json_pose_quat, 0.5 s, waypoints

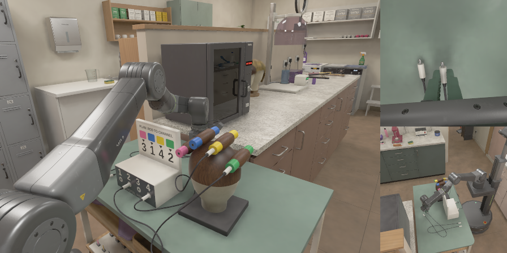R 760 243 854, 0 0 -100, -85 -52 0, 10. Base. Camera 37 -359 1327, 70 63 -34, 67 -75 -3
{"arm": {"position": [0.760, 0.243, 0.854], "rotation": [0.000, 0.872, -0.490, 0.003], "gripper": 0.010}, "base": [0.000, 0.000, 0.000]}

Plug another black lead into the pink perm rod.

{"arm": {"position": [0.704, 0.187, 0.980], "rotation": [0.001, 0.977, -0.212, 0.007], "gripper": 0.000}}
